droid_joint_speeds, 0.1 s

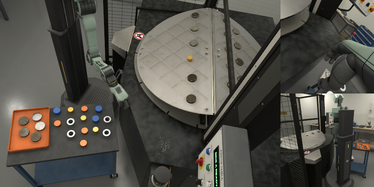R joints 43 6 119 12 -86 -12, 496 -298 887, 8 0 -100, 89 -46 7, 62, tips 20 16 149, 31 96 150, 8 96 150, -13 48 79. Torso joints 624. Base. Camera 842 -1142 2292, -15 56 -81, 92 39 9

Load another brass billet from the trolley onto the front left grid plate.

[0.52, 0.09, -0.41, 0.10, 0.22, -0.23, 0.47, 0.000, 0.000, 0.000, 0.000, 0.000, 0.000, 0.000, 0.000, 0.000, 0.000, 0.000, 0.000, 0.000, 0.000, 0.000, 0.00]
